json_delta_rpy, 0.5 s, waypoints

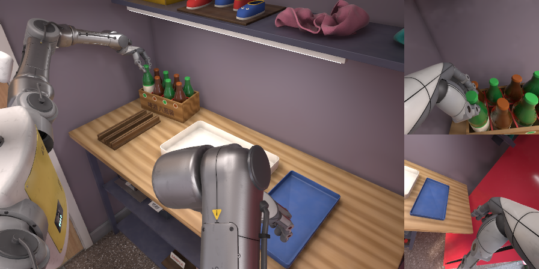R 482 -276 1216, 0 0 -100, 100 0 0, 104, tips 9 -10 133, 25 112 135, 7 113 135, -11 113 131. L 505 859 1077, 32 -24 -92, -64 -77 -3, 19, tips 15 -32 134, 26 -66 135, 6 -68 135, -11 -47 60. Base. Camera 302 -557 1694, 26 76 -60, 94 -34 -2

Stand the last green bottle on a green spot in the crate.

{"right": {"position": {"x": -0.3, "y": -0.5, "z": 0.1}}, "left": {"position": {"x": 0.0, "y": -0.6, "z": -47.8}, "rotation": {"roll": 0.0, "pitch": 0.0, "yaw": 0.1}, "grip": 0.04, "thumb": {"thumb_x": -2.5, "thumb_y": -14.9, "thumb_z": -4.5}, "index": {"index_x": -1.5, "index_y": 5.6, "index_z": -2.0}, "middle": {"middle_x": 0.0, "middle_y": 8.5, "middle_z": -3.5}, "ring": {"ring_x": 0.0, "ring_y": 0.6, "ring_z": 0.4}}, "base": {"forward": 0.0, "left": 0.1, "turn_left": 0.0}}
